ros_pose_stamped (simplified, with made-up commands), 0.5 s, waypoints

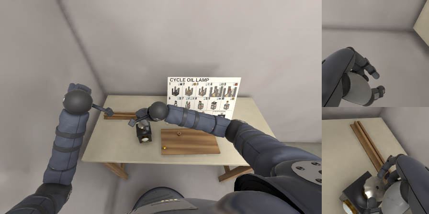R 472 2 142, -10 12 -99, 93 37 -5, 26, tips 17 19 107, 17 75 108, 6 45 63, -11 42 56, -22 42 51. L 557 257 297, 24 66 -71, -97 24 -10, 6, tips 15 -32 124, 15 -63 125, 6 -43 74, -10 -41 66, -22 -39 59. Camera 124 -17 708, 61 -14 -78, -22 -97 0
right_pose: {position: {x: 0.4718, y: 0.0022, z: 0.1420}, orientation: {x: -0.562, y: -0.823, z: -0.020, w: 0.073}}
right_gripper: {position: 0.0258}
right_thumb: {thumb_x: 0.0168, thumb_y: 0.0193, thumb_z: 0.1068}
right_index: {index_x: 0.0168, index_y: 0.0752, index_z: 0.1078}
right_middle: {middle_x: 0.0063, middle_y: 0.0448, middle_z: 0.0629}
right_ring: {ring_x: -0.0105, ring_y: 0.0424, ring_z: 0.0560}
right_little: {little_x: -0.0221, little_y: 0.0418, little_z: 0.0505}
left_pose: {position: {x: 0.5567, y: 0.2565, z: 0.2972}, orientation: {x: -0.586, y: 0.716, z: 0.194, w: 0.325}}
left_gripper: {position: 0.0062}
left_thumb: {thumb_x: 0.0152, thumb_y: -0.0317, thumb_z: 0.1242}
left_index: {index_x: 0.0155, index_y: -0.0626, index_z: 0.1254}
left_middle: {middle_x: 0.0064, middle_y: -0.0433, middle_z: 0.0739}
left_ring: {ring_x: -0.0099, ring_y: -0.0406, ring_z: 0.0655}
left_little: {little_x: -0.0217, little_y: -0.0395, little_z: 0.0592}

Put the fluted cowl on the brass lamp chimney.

right_pose: {position: {x: 0.4719, y: 0.0021, z: 0.1334}, orientation: {x: -0.563, y: -0.823, z: -0.018, w: 0.074}}
right_gripper: {position: 0.0111}
right_thumb: {thumb_x: 0.0170, thumb_y: 0.0275, thumb_z: 0.1042}
right_index: {index_x: 0.0177, index_y: 0.0675, index_z: 0.1056}
right_middle: {middle_x: 0.0063, middle_y: 0.0448, middle_z: 0.0628}
right_ring: {ring_x: -0.0108, ring_y: 0.0426, ring_z: 0.0558}
right_little: {little_x: -0.0217, little_y: 0.0418, little_z: 0.0505}
left_pose: {position: {x: 0.5571, y: 0.2565, z: 0.2971}, orientation: {x: -0.586, y: 0.716, z: 0.194, w: 0.325}}
left_gripper: {position: 0.0065}
left_thumb: {thumb_x: 0.0152, thumb_y: -0.0316, thumb_z: 0.1243}
left_index: {index_x: 0.0152, index_y: -0.0617, index_z: 0.1253}
left_middle: {middle_x: 0.0063, middle_y: -0.0433, middle_z: 0.0740}
left_ring: {ring_x: -0.0100, ring_y: -0.0406, ring_z: 0.0653}
left_little: {little_x: -0.0215, little_y: -0.0395, little_z: 0.0593}
